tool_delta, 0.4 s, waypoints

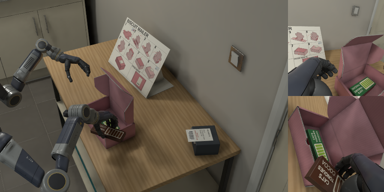R -171 1148 1102, 26 96 -7, 38 -3 92, 50, tips 15 14 124, 21 79 125, 4 80 125, -12 78 122, -27 76 110. L -324 1072 1399, 35 70 -63, -93 17 -33, 72, tips 15 -3 125, 21 -90 126, 4 -90 125, -13 -91 121, -27 -90 109. Base. Camera 2092, 0 65 76, 100 0 0

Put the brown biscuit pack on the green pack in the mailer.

R567575480516499556485t501519497i500488498m500495499r500498500 L499500499500500500501t500500500i500500500m500500500r500500500l500498500 B500500500
